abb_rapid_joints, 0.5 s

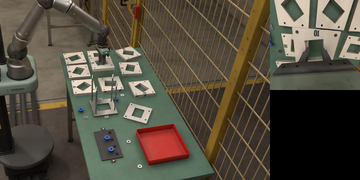R joints 13 24 3 102 -1 54 -19, 536 -95 112, 0 0 -100, -16 99 0, 40. Torso joints 484. Base. Camera 103 -1815 1281, 29 74 -61, 95 -30 10
MoveAbsJ [12.9,24.3,2.7,101.6,-1.4,54.2,-18.8], vmax, fine, tool0;
g_MoveTo 40.1;
Set_torso [484.4];
Set_base [0.0,0.0,0.0];

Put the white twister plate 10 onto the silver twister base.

MoveAbsJ [22.1,20.9,0.6,93.4,-0.2,65.8,-31.1], vmax, fine, tool0;
g_MoveTo 50.8;
